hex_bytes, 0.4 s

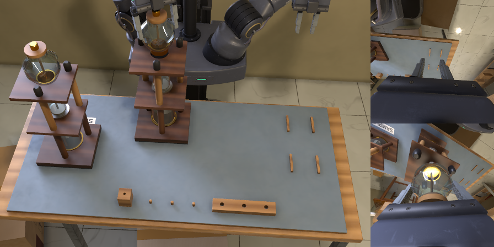R -82 830 965, 12 96 -24, 90 0 43, 100. L 398 963 1116, -2 97 -26, 100 1 -8, 38. Base. Camera 1280, 0 80 60, 100 0 0

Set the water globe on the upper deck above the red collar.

81380086C8008008002FD800800800800800800A78800800800
